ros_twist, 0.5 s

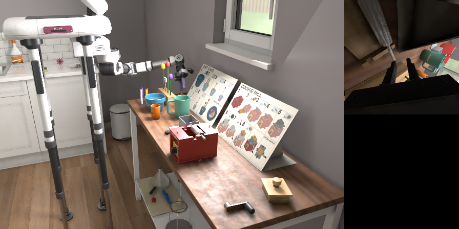R 738 29 92, -18 -65 -74, 20 -76 62, 27. Base. Camera -55 -1776 716, 34 86 -39, 93 -37 -1

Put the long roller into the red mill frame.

twist: {linear: {x: -0.004, y: -0.005, z: -0.072}, angular: {x: 0.00, y: 0.00, z: 0.00}}
gripper: {position: 0.027}
cmd_vel: {linear: {x: 0.000, y: 0.000}, angular: {z: 0.000}}
